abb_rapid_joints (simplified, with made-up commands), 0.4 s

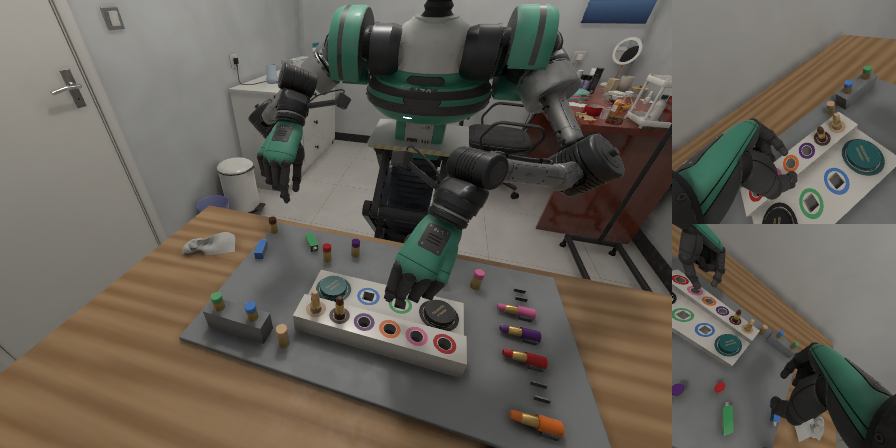R joints 20 48 -14 136 36 -94 40, 428 -219 972, 0 0 -100, 100 1 0, 18, tips 15 24 124, 15 70 125, 6 43 75, -10 40 66, -21 39 59. L joints 55 27 -51 92 43 -71 41, 567 32 912, -10 -23 -97, -98 21 5, 15, tips 15 -26 124, 16 -68 126, 7 -44 74, -10 -40 66, -22 -39 59. Torso joints 274. Base. Camera 928 51 1292, -77 -26 -59, -32 95 0
T_ROB_R: MoveAbsJ [20.2,48.4,-13.6,136.1,36.2,-94.3,40.1], v10, fine, tool0;
T_ROB_R: g_MoveTo 17.7;
T_ROB_R: Set_thumb [15.1,23.9,123.9];
T_ROB_R: Set_index [15.5,69.8,125.1];
T_ROB_R: Set_middle [6.4,43.4,74.6];
T_ROB_R: Set_ring [-9.8,40.2,66.5];
T_ROB_R: Set_little [-21.3,38.6,59.5];
T_ROB_L: MoveAbsJ [54.9,27.0,-51.4,92.3,43.5,-70.8,41.2], v10, fine, tool0;
T_ROB_L: g_MoveTo 14.7;
T_ROB_L: Set_thumb [15.0,-26.1,124.3];
T_ROB_L: Set_index [15.6,-67.9,125.9];
T_ROB_L: Set_middle [6.6,-43.8,73.7];
T_ROB_L: Set_ring [-10.0,-40.4,65.7];
T_ROB_L: Set_little [-21.6,-38.9,59.5];
Set_torso [273.9];
Set_base [0.0,0.0,0.0];

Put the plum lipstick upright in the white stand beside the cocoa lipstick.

T_ROB_R: g_MoveTo 17.9;
T_ROB_R: Set_thumb [15.2,23.6,123.9];
T_ROB_R: Set_index [15.4,70.0,125.1];
T_ROB_R: Set_middle [6.3,43.4,74.7];
T_ROB_R: Set_ring [-9.8,40.2,66.6];
T_ROB_R: Set_little [-21.1,38.5,59.4];
T_ROB_L: MoveAbsJ [54.6,33.7,-56.6,100.7,32.7,-81.0,43.8], v200, fine, tool0;
T_ROB_L: g_MoveTo 14.5;
T_ROB_L: Set_thumb [14.9,-26.3,124.3];
T_ROB_L: Set_index [15.1,-68.5,125.9];
T_ROB_L: Set_middle [6.5,-43.2,73.1];
T_ROB_L: Set_ring [-10.0,-40.4,65.8];
T_ROB_L: Set_little [-21.4,-38.8,59.5];
Set_base [0.0,0.1,0.0];
